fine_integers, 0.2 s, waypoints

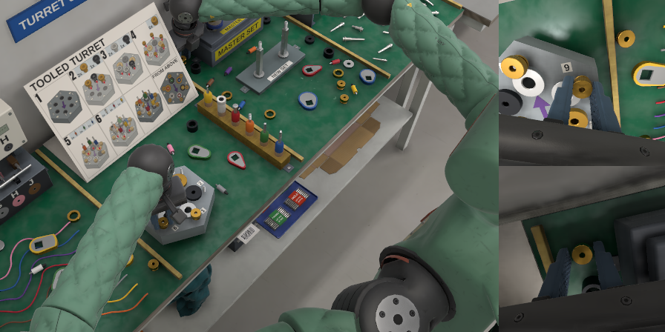R 997 -42 20, 18 2 -98, 11 -99 0, 29. L 570 342 80, 0 0 -100, 30 95 0, 22. Base. Camera -23 643 1198, 42 -40 -82, -67 -74 2
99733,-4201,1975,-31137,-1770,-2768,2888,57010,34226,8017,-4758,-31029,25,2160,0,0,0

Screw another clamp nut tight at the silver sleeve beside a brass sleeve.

99755,-4207,1950,-31138,-1769,-2760,2888,57050,34224,8043,-8106,-30317,37,0,5,-1,2
